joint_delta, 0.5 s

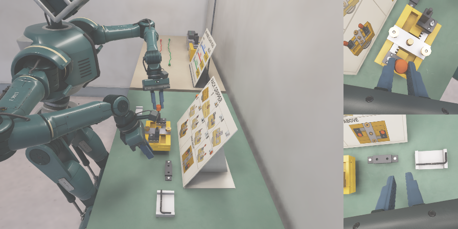R joints 83 88 -91 136 -114 63 43, 389 -315 157, 45 8 -89, 17 -98 0, 18. L joints 94 30 -101 114 -97 57 14, 407 -5 156, 14 -39 -91, -95 -30 -1, 21. Torso joints 422. Base. Camera 435 -957 705, 3 85 -53, 100 -1 5

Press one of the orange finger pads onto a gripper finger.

L490501494497488493499479
